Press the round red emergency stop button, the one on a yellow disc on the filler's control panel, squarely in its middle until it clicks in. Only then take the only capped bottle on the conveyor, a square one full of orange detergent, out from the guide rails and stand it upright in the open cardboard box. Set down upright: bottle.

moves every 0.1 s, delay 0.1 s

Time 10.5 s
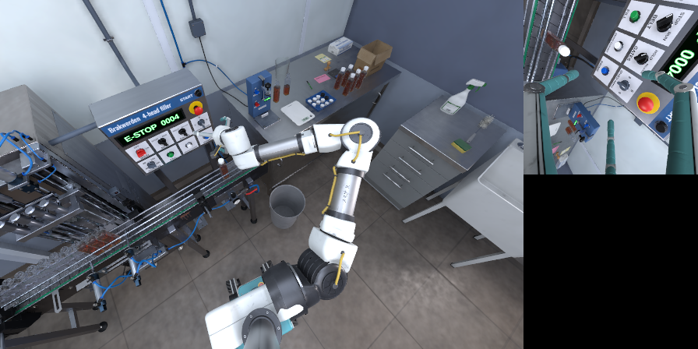C560 R448676404454564562462423551133t500426700i562536699m437537699e570614345

R499536501483500487500t500511500i489494500m511494500e474500507
R498534501483500488500t500511500i489494500m511494500
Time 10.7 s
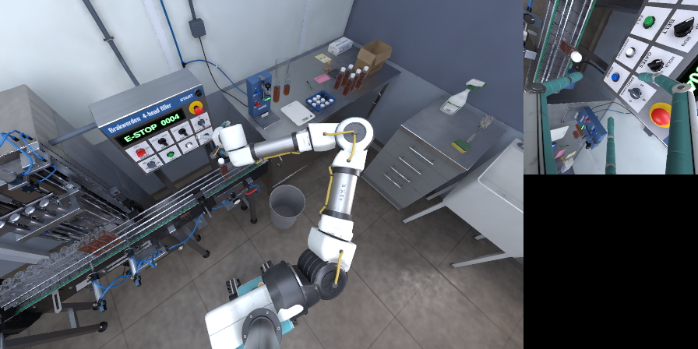C560 R448684404459573555457432559118t500433700i555532699m444533699e566615347

R497533502483500488500t500511500i489494500m511494500
R496533504483501487500t500512500i490494500m510494500
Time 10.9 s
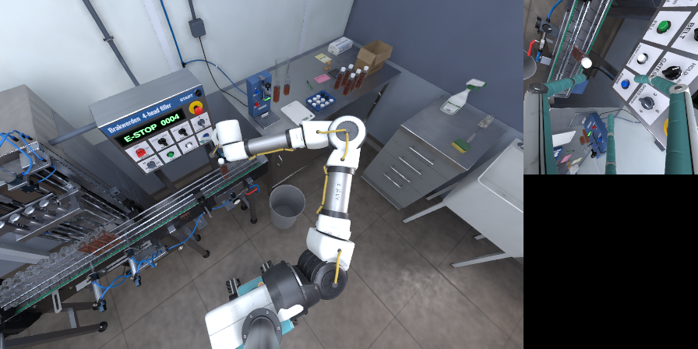C560 R448691404465581547452441565102t500441700i548528699m451529699e561614348

R495534505483500487500t500512500i490494500m510494500
R495535505484500488500t500512500i490494500m510494500
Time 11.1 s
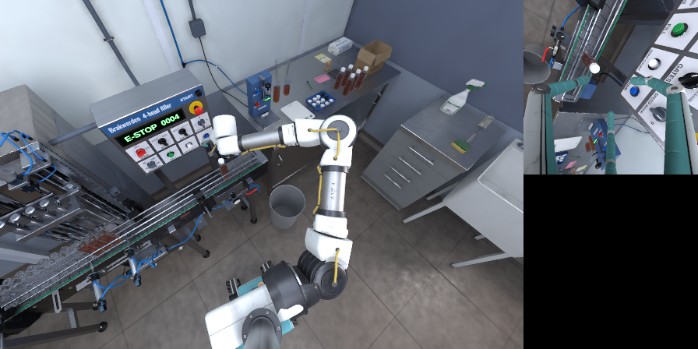C560 R448697404471588538448452571086t500449700i541524699m458525699e555615349

R495536506484500489500t500512500i491494500m510494500
R494534506486500490500t500505500i496497500m504497500e457523510
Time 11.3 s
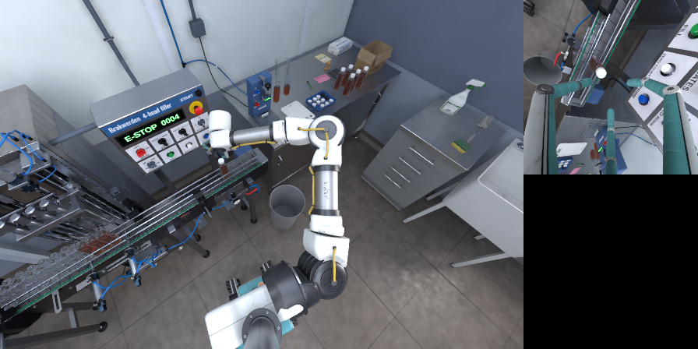C560 R448704405478593529445464575071t500457700i535520699m464521699e548618351

R493532507488500491500t500505500i497498500m504498500e460523507
R493527506491500493500t500507499i493496499m507496499
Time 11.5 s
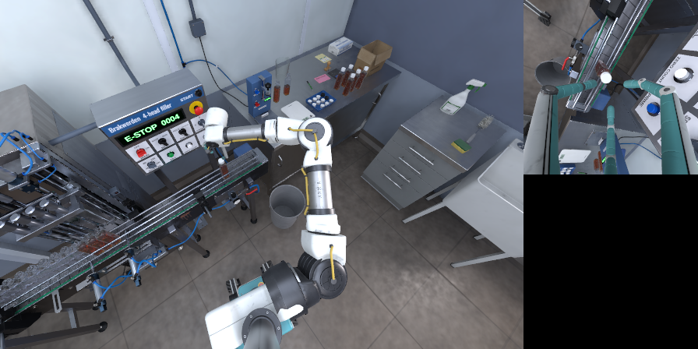C560 R448711405484597520443474578059t500463700i530517699m469518699e541622353

R495520504494500495500t500502500i499499500m501499500
R498511501t500501500m499500500
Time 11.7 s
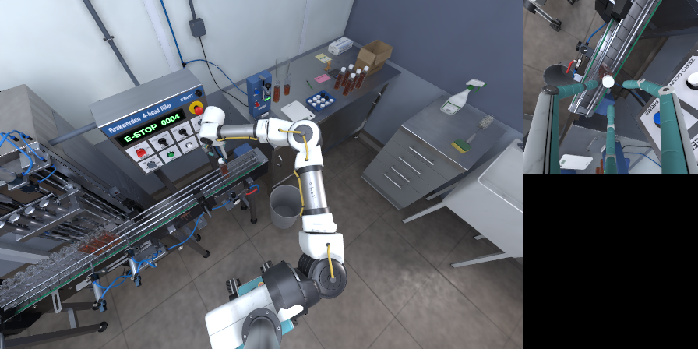C560 R447716406489598514441482579053t500466700i528516699m471517699e535625353

Rt500499500
hold
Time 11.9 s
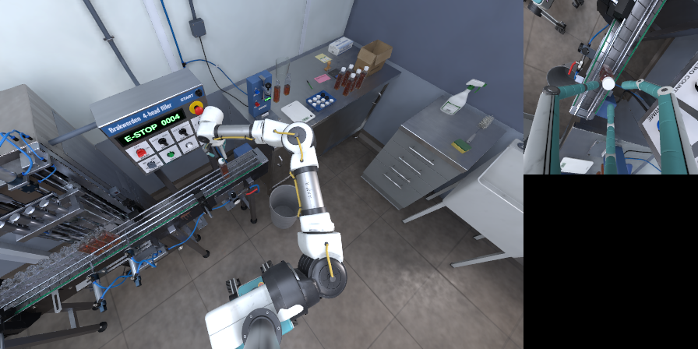C560 R447719407491599511441486580053t500467700i528516699m471516699e532628354

hold
hold
